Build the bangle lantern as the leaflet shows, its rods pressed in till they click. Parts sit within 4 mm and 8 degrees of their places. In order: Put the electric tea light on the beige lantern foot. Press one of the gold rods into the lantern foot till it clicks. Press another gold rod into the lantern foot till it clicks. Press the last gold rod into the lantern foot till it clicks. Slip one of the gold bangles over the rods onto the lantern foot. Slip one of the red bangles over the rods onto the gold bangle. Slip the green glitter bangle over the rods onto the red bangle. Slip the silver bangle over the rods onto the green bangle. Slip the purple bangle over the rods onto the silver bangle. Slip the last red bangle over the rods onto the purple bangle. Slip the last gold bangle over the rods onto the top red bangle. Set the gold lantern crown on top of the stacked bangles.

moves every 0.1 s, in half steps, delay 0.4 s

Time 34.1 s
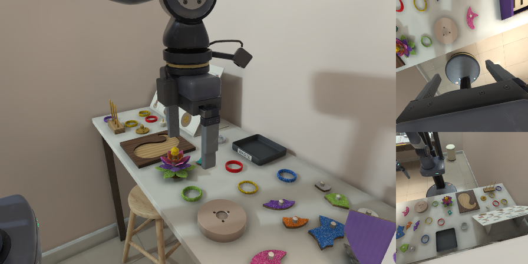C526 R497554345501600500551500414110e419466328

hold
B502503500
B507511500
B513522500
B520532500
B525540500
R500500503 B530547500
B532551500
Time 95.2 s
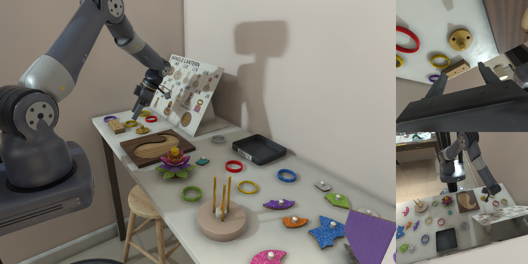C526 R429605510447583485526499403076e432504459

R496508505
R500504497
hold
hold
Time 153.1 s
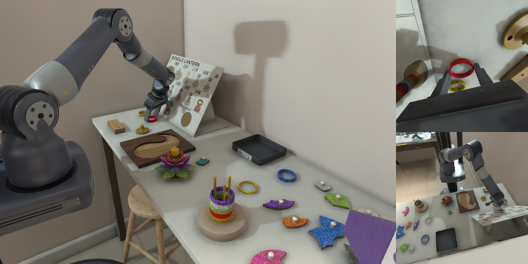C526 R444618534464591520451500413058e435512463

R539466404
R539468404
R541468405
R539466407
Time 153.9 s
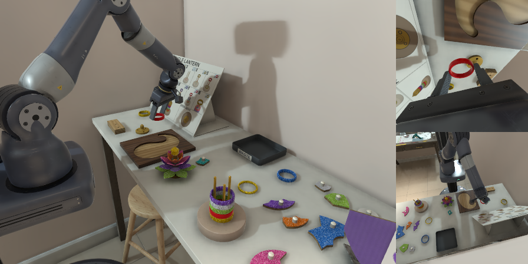C526 R459602500465591520450500413058e440491440

R541472403
R539474404
R539476404
R542476404
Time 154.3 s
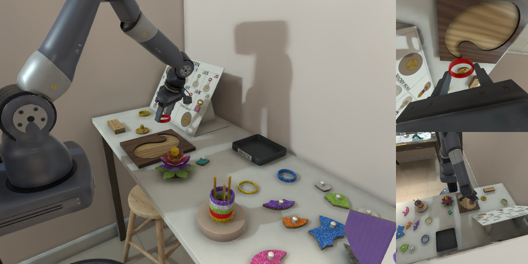C526 R468596479465591521450500413058e443484427

R541478403
R542480404
R542482404
R542482404
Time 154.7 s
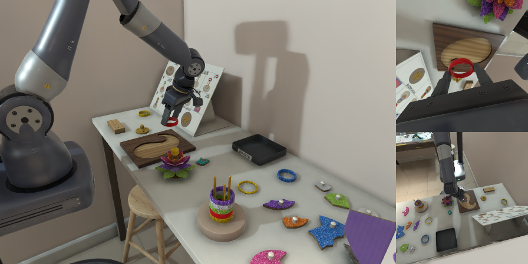C526 R477591458465591521450500413058e444480416

R541484403
R541486403
R542488404
R542490404
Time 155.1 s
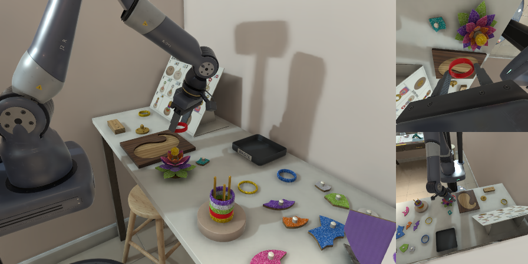C526 R486587437465591521450500413058e446478405

R543490401
R543492401
R541492403
R541492403500500500500
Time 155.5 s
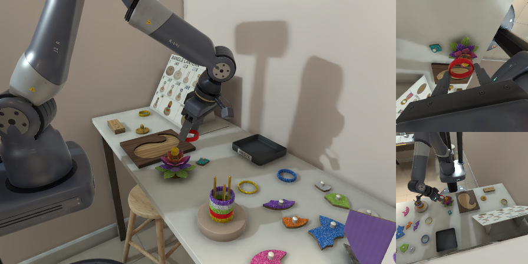C526 R496584415465591520450500413058e450479396

R541492405
R541492405
R539494407
R531500426
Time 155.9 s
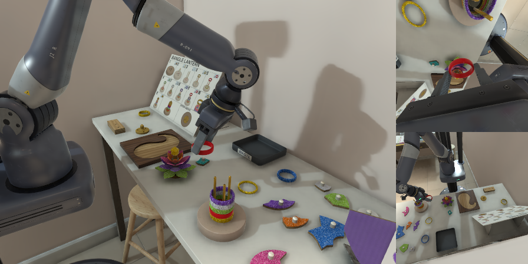C526 R505582394465591520450500413058e455483386

R520506451
R510510477
R502508493
hold
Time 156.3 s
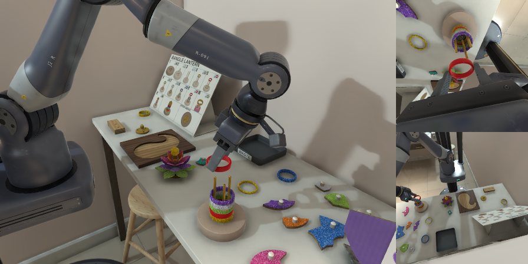C526 R513581374465591521450500413058e461489378

R498500501
hold
hold
hold
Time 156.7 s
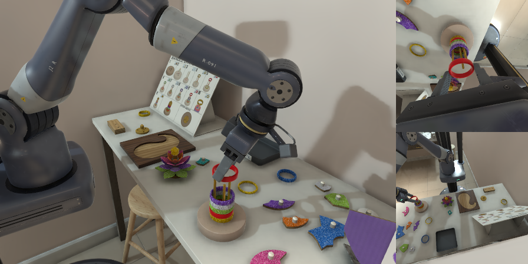C526 R515583371465591520450500413058e462491376

hold
R497500502
hold
hold
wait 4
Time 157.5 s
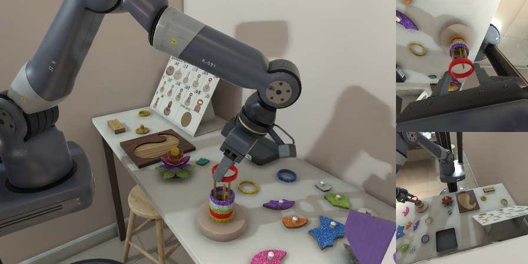C526 R515583372465591520450500413058e462491376

R496506501
R491514502
R493516501
R497516500
R500524500
R498534501
R497538500
R497536500
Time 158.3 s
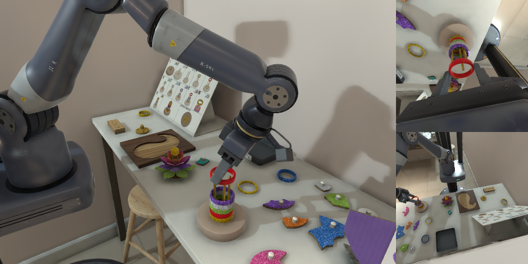C526 R514586372465591520450500413058e463491376

R497526500
R498514501
R500506500
hold
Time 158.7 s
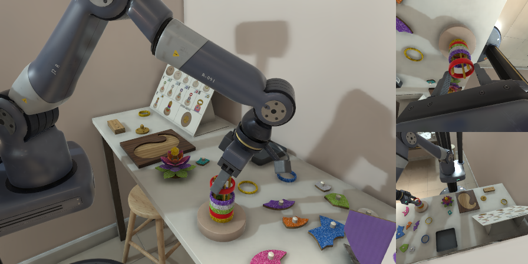C526 R514593372464591520450500413058e466494375

hold
R500500500502500499515
hold
hold
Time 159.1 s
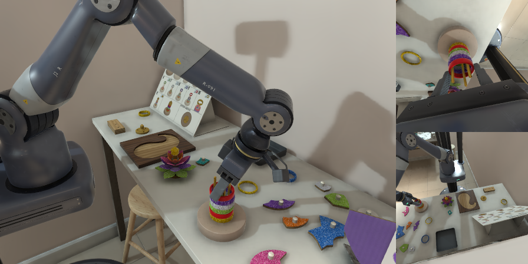C526 R514596372464591520450500413058e467495375

hold
R498488501
R497466502
R489452519500500500504
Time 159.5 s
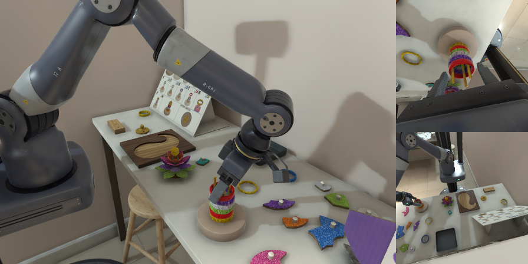C526 R514597372465591521450500413073e467495375

R475452550
R463462577
R457474591
R455484595
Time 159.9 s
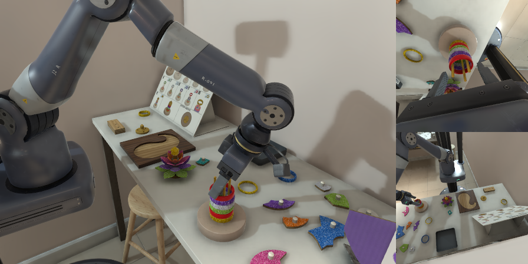C526 R513591373465591521450500413074e464492376

R455486595
R455486595
R455486595500500500500
R455486595
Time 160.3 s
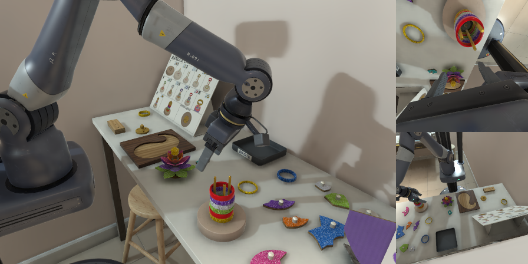C526 R505585392465591520450500413077e456483386

R455486595
R455488595
R455490595
R457492594
